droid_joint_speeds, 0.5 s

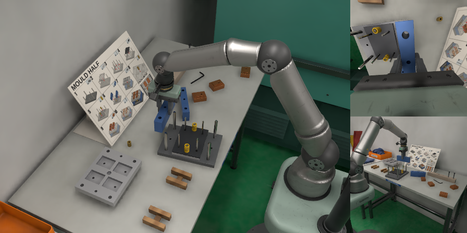R joints 2 29 6 86 -4 65 -93, 603 13 1031, 1 -1 -100, 99 13 1, 30. Torso joints 510. Base. Camera 146 870 1991, 30 -63 -72, -90 -43 0

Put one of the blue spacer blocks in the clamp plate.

[0.01, -0.08, 0.02, 0.17, 0.01, -0.09, -0.03, 1.00, 0.000, 0.000, 0.000, 0.000]
